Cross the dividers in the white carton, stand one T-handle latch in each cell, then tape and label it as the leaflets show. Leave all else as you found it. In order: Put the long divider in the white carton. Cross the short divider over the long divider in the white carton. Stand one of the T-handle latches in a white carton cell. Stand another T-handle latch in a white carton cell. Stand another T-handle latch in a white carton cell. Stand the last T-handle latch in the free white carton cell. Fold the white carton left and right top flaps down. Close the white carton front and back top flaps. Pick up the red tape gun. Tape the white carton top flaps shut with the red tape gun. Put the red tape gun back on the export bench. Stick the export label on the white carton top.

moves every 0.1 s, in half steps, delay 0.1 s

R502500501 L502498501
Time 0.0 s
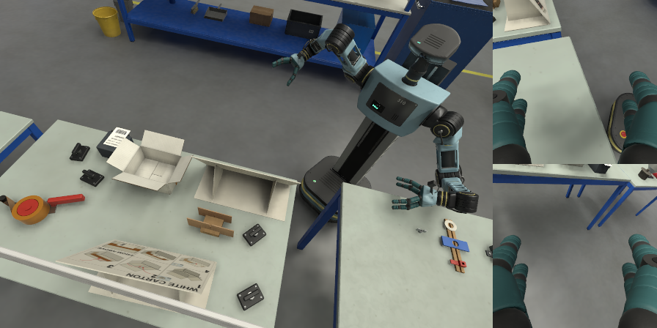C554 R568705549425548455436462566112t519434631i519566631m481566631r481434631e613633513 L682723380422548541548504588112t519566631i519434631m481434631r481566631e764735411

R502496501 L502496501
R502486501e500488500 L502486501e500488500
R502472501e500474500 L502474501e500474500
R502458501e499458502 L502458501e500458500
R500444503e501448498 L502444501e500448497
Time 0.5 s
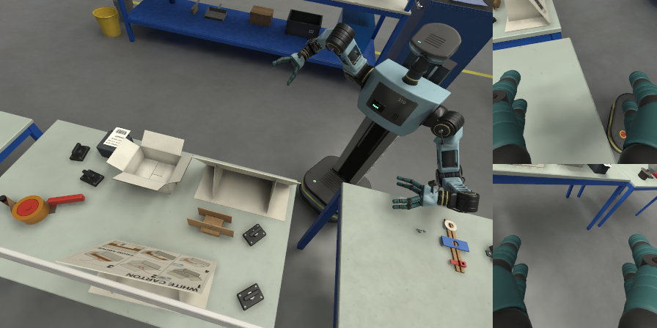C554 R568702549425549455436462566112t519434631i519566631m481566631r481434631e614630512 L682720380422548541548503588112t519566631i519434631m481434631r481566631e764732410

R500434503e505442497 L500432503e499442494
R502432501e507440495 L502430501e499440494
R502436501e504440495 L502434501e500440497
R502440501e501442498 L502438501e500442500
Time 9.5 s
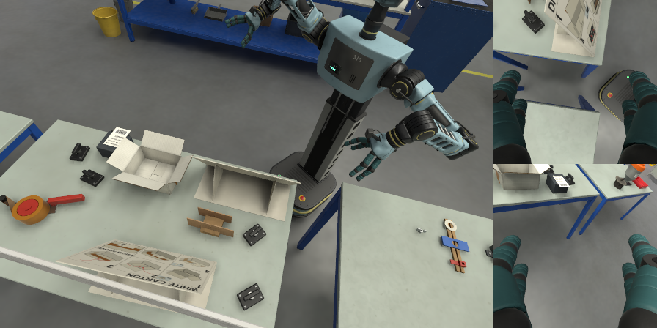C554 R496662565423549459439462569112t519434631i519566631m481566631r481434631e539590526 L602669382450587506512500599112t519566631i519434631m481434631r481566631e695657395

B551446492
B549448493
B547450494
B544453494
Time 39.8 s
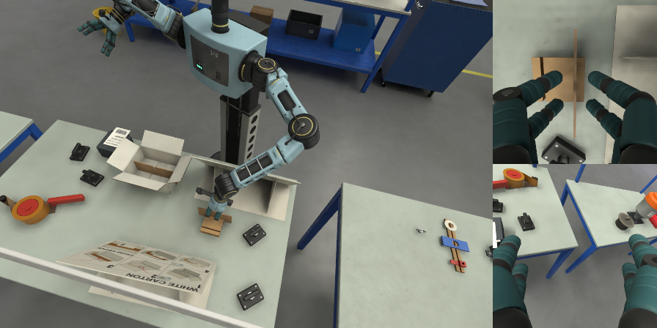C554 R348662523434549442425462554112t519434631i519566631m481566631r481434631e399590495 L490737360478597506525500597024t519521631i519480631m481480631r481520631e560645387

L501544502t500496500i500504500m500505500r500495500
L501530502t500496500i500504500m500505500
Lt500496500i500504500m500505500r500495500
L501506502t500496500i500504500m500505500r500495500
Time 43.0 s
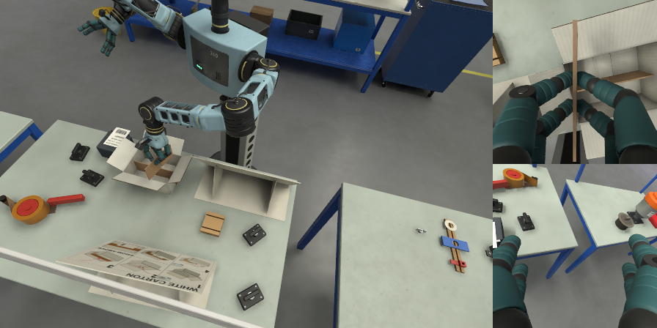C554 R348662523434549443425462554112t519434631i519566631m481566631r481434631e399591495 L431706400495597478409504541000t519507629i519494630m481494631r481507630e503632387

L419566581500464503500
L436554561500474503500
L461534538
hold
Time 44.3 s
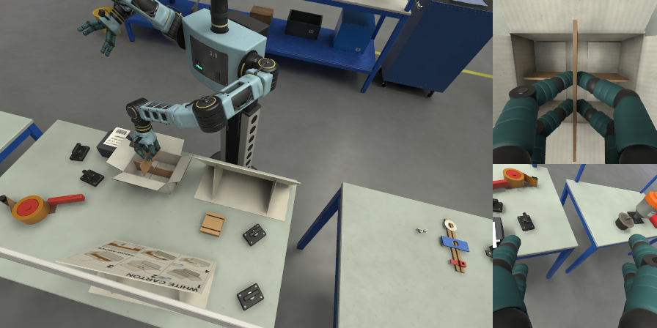C554 R348662523434549442425462554112t519434631i519566631m481566631r481434631e399590495 L418722411498597478403504524000t519507630i519494630m481494631r481507630e487643398

L504568502
L503558500
L503548500
L503542500
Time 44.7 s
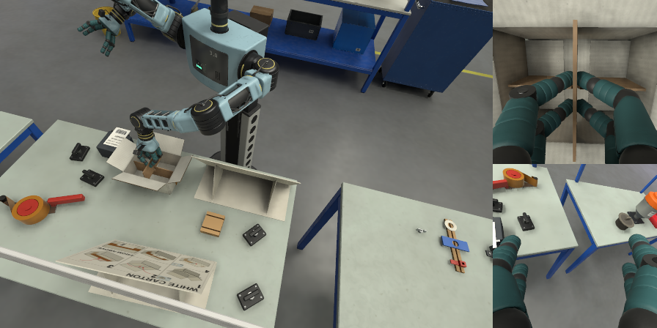C554 R347662523434549442425462554112t519434631i519566631m481566631r481434631e399590495 L418733411498597478403504524000t519507630i519494630m481494631r481507630e485648400

L503540500
L503538500
L504536502
L504530502
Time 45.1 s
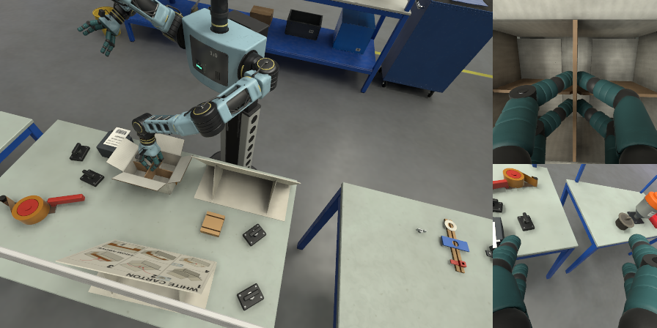C554 R348662523434549442425462554112t519434631i519566631m481566631r481434631e399590495 L418739411498597478403504524000t519507630i519494630m481494631r481507630e484652402

L504524502
L503514500
hold
hold
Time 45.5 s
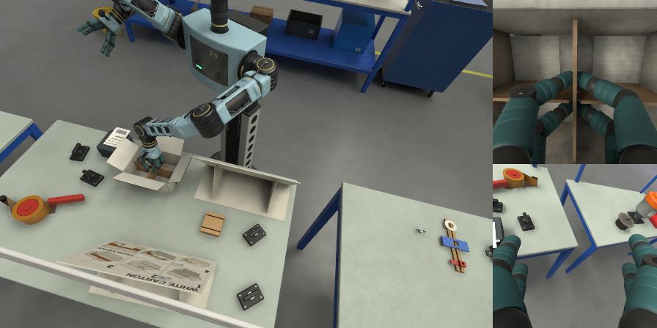C554 R347662523434549442425462554112t519434631i519566631m481566631r481434631e399590495 L418743411498597477403504524000t519507630i519494630m481494631r481507630e484654403

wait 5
L504500499
hold
hold
hold
L503498500t500484491i500526483m500528481r500472482
L503492500t500494497i500510495m500511495r500490495
L503472500t500501500i500499500m500499500r500501500
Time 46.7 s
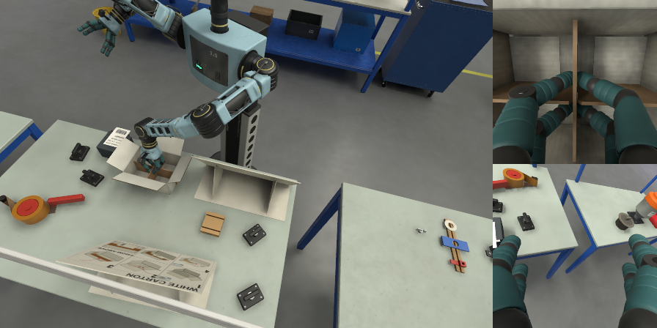C554 R347662523434549442425462554112t519434631i519566631m481566631r481434631e399590495 L419743411498597478403504524000t519507630i519494630m481494631r481507631e484654402

L503444500t500503500i500497500m500497500r500503500
L504406499t500505500i500495500m500495500r500505500
L509378492500498500500t500517500i500483500m500481499r500517499
L524362472501486502500t500516501i500483500r500516500
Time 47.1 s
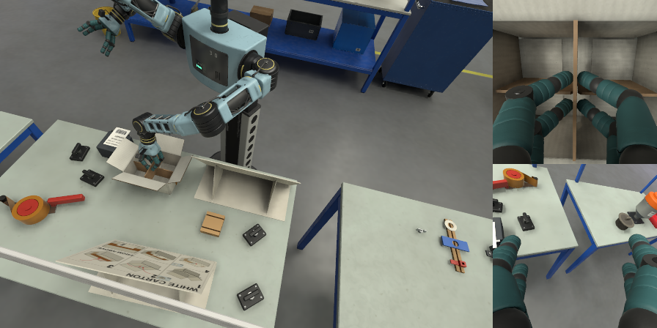C554 R347662523434549442425462554112t519434631i519566631m481566631r481434631e399590495 L419732410497597477403503524011t519514630i519487630m481487631r481514631e486647399

L543366448503470503500t500511501i500487501m500487500r500512500
L566394416503454503500i500495500r500505500
L583428391504442505500m500499500
L596462372502432506500
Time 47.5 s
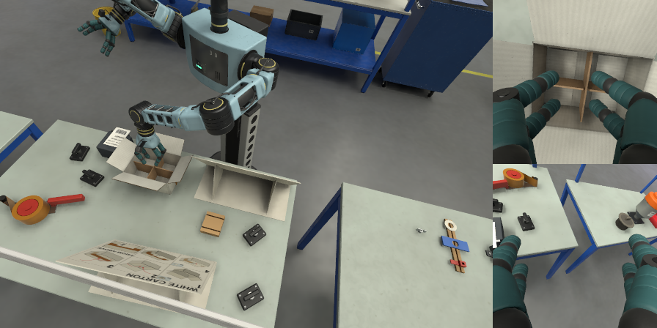C554 R347662523434549442425462554112t519434631i519566631m481566631r481434631e399590495 L426714400499598478400500505034t519525631i519475631m481475631r481525631e497637390

L604482366504424507500
L610494363504418507500
L613498367505412509500e604494468
L618498373505408509500
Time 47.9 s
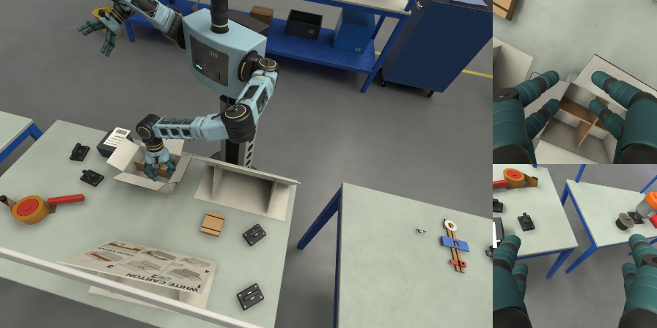C554 R348662523434549442425462554112t519434631i519566631m481566631r481434631e399590496 L442712379503598481407496464034t519525631i519475631m481475631r481525631e514636383

L624498380505406509500
L637498398505404509500
L650500421505402509500
L660502460505402509500
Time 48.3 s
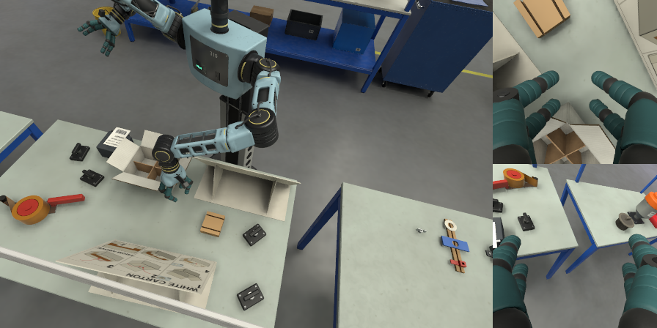C554 R348662523434549442425462554112t519434631i519566631m481566631r481434631e399591495 L462712362506599487437494422034t519525631i519475631m481475631r481525631e532635380

L665508492503402510500
L667520506505404509500
L666534502506404510500
L660550486506408510500
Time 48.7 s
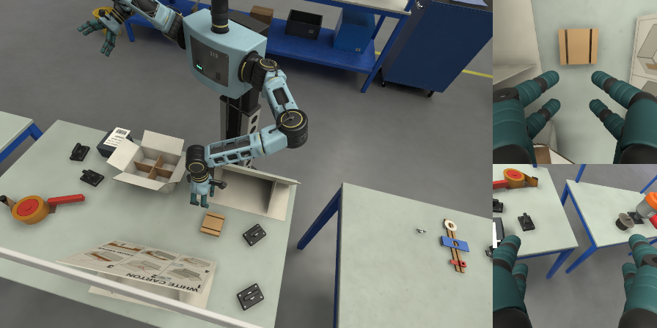C554 R348662523434548442425462554112t519434631i519566631m481566631r481434631e399591495 L488714360506600493486493401034t519525631i519475631m481475631r481525631e555637384

L655562467505412509500
L649568453506418508500
L643572443505424506500
L636572438504432505500e542508528
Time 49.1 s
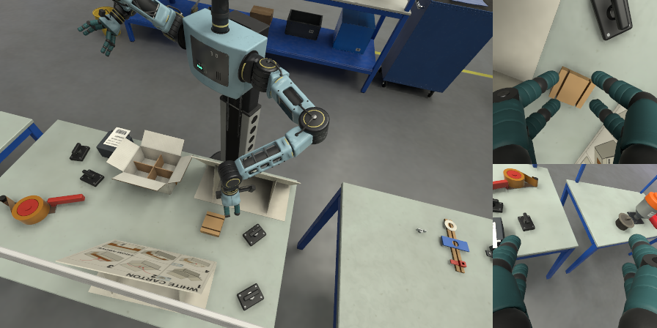C554 R348662523434549442425462554112t519434631i519566631m481566631r481434631e399591495 L511724354502600498532498405034t519525631i519475631m481475631r481525631e570641392

L628570437501440504500
L610562444501454504500
L586550454500466503500
L557530471498480501500
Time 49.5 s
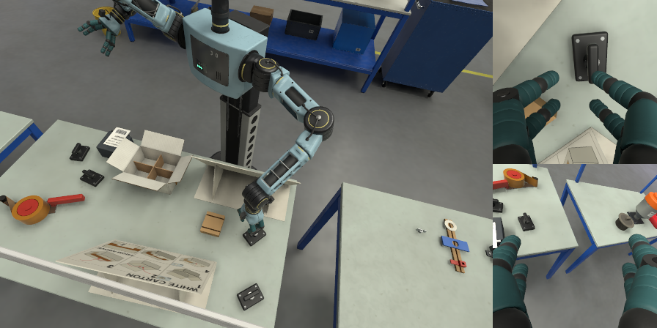C554 R348662523434549442425462554112t519434631i519566631m481566631r481434631e399590495 L530736344500600501558501419034t519525631i519475631m481475631r481525631e573642394

hold
L510504497
hold
hold
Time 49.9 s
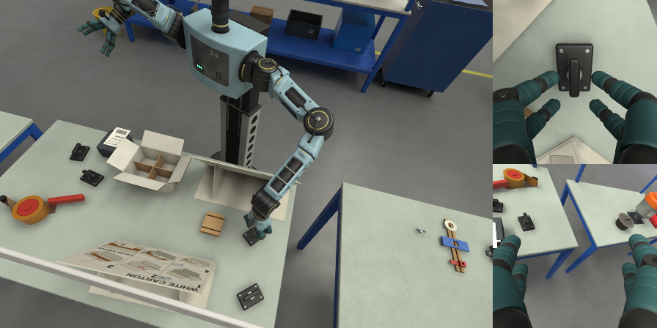C554 R348662523434549442425462554112t519434631i519566631m481566631r481434631e399590495 L533737342500600500561500421034t519525631i519475631m481475631r481525631e574643394

hold
hold
L498498501
L497498503
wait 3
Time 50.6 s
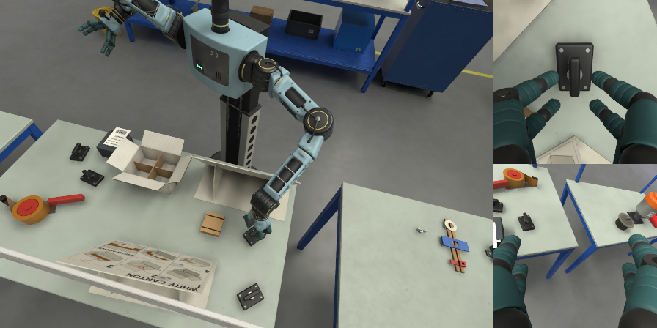C554 R348662523434549442425462554112t519434631i519566631m481566631r481434631e399590495 L532737342500600500561500420034t519525631i519475631m481475631r481525631e573643394

hold
R512508490t500512500i500488500m500488500r500512500
R522514479
R523514478t500511500i500489500m500489500r500511500
R514510486t500510499i500490499m500490499r500510499
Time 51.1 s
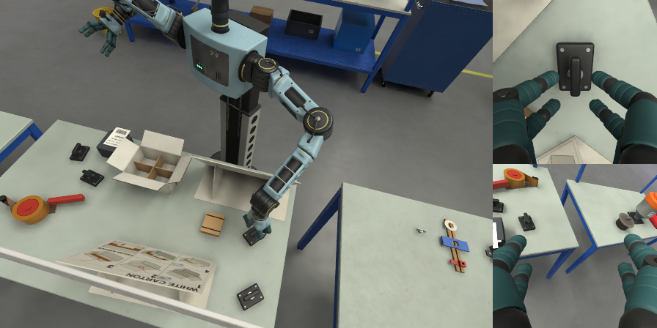C554 R350663521434548443425462554095t519445632i519556632m481556632r481444632e400590494 L532737342500600500561500420034t519525631i519475631m481475631r481525631e573643394

R506504495t500511500i500490500m500490500r500510500
Rt500511500i500489500m500489500r500511500
Rt500512500i500489500m500489500r500511500
Rt500512500i500489500m500489500r500511500
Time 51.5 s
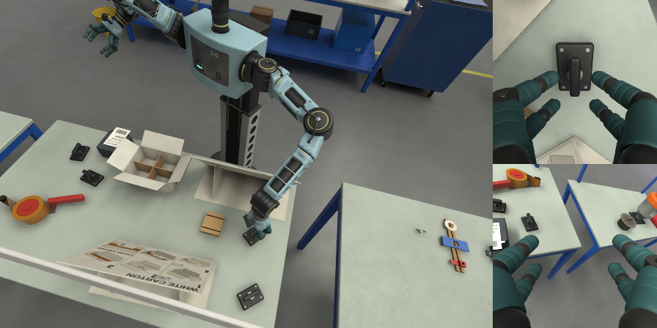C554 R351664519434549443425462554072t519457631i519545631m481545631r481455631e400590493 L532737342500600500561500420034t519525631i519475631m481475631r481525631e573643394

Rt500512500i500489500m500489500r500511500
Rt500511500i500489500m500489500r500511500
R501500504t500505500i500489500m500489500r500511500
Rt500504500i500495500m500495500r500505500
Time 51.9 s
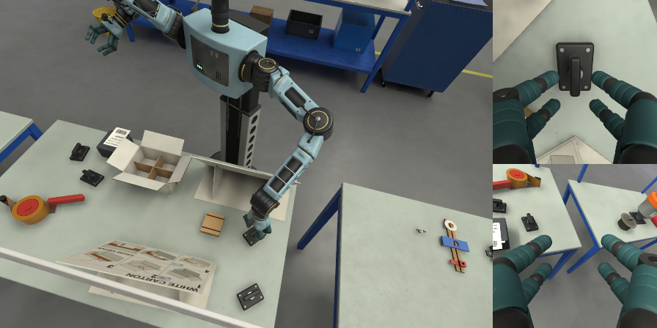C554 R351664519434549442425462554046t519471631i519533632m481533632r481467632e400590493 L532737342500600500561500420034t519525631i519475631m481475631r481525631e573643394

Rt500502500i500495500m500495500r500505500
Rt500507499i500492498m500492498r500508498
Rt500501499i500498499m500498499r500502499
R500498503i500499500m500499500r500501500
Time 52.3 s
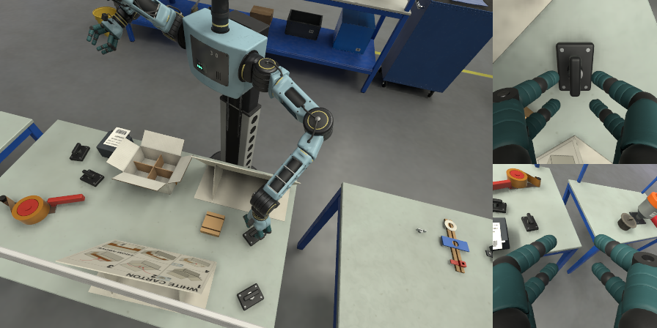C554 R351664520434549442425462554034t519476631i519525631m481525631r481475631e400590493 L532737342500600500561500420034t519525631i519475631m481475631r481525631e573643394

Rt500498500
hold
R501500504
R501502507504498499500
R503506513511494501500
R505510522521490500500
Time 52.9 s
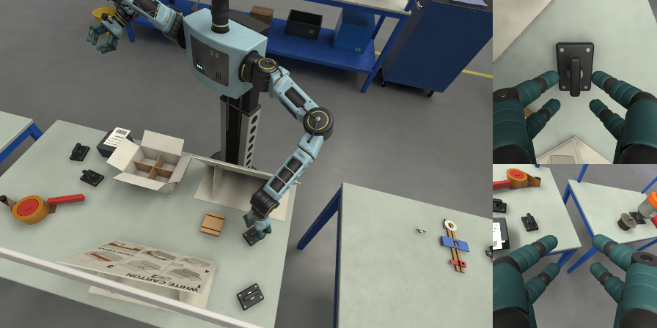C554 R351664520435549443424461553036t519474631i519526631m481526631r481474631e400591493 L532737342500600500561500420034t519525631i519475631m481475631r481525631e573643394

R510512531533484499500e488528476
R513516541546480498500e485538466
R517516548556472498500e481548459
R520516559566466494500e480558457
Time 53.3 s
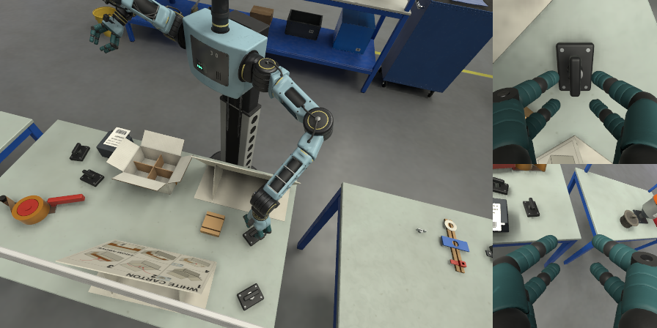C554 R353666524439559447420453538036t519474631i519526631m481526631r481474631e398595489 L532737342500600500561500420034t519525631i519475631m481475631r481525631e573643394

R527512569575458490500e479570453
R531506578584450485500e478582448
R539496584593442477500e479594447 L500498503
R543482589599434469500e481606446
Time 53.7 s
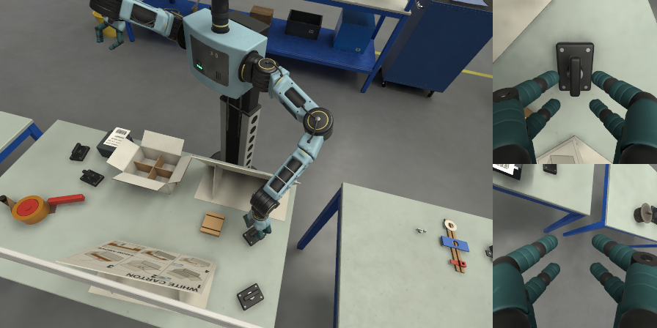C554 R358669537457584467413452492036t519474631i519526631m481526631r481474631e394607482 L532737342500600500561500420034t519525631i519475631m481475631r481525631e573643394

R548464588604428459500e486618449
R549444584608422448500e490634454
R550420573609418434500e495650460
R546398555612416419500e503662469
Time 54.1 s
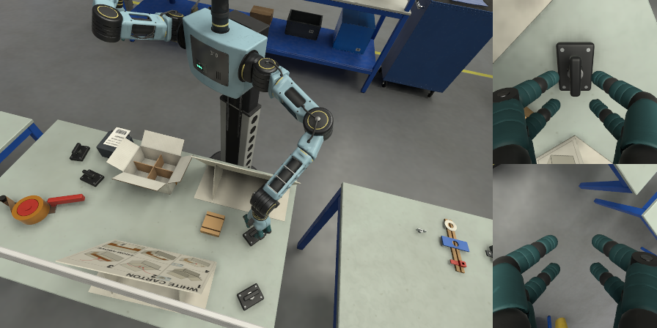C554 R365663549481598502418485446036t519474631i519526631m481526631r481474631e392626475 L532737342500600500561500420034t519525631i519475631m481475631r481525631e573643394

R537378532615412406500e516670476
R517366504614404394500e525672489
R492366481605394383500e528664508
R467376460594390372500e528654524
